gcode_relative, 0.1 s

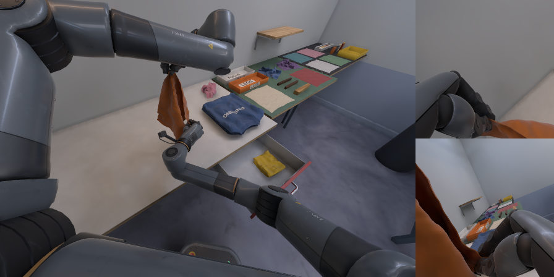R 606 168 983, 85 39 -36, 49 -83 28, 0, tips 16 37 125, 24 51 125, 6 52 126, -13 48 121. L 618 215 1217, -8 52 -85, -55 -73 -40, 0, tips 15 -45 123, 24 -52 125, 6 -52 124, -13 -48 121. Base. Head 9 49. Camera 128 12 1437, 65 10 -75, 15 -99 0

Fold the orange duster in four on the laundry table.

G4 P0
